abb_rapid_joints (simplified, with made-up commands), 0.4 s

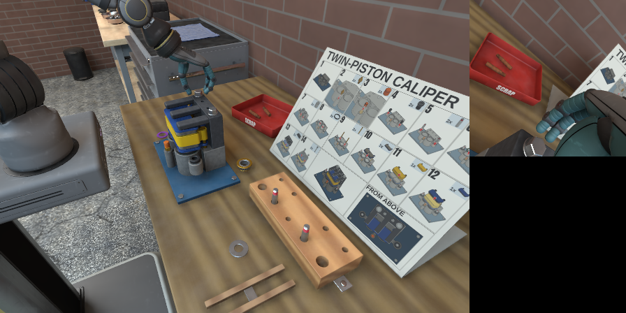R joints 48 -11 46 134 0 18 13, 437 -8 182, 0 0 -100, 97 -22 0, 29, tips 13 18 105, 20 60 105, 5 60 105. Torso joints 591. Base. Camera 252 -620 457, 33 72 -62, 90 -44 -3
MoveAbsJ [48.0,-10.8,46.0,133.5,0.2,17.8,12.8], v10, fine, tool0;
g_MoveTo 29.2;
Set_thumb [12.6,18.3,104.5];
Set_index [20.3,60.1,105.5];
Set_middle [5.2,60.2,105.1];
Set_torso [591.1];
Set_base [0.0,0.0,0.0];

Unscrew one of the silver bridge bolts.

MoveAbsJ [91.4,-36.3,92.1,119.2,1.7,46.1,71.4], v500, fine, tool0;
Set_thumb [12.6,18.6,104.6];
Set_index [20.2,60.4,105.4];
Set_middle [5.1,60.9,105.2];
Set_base [-0.1,0.1,0.0];
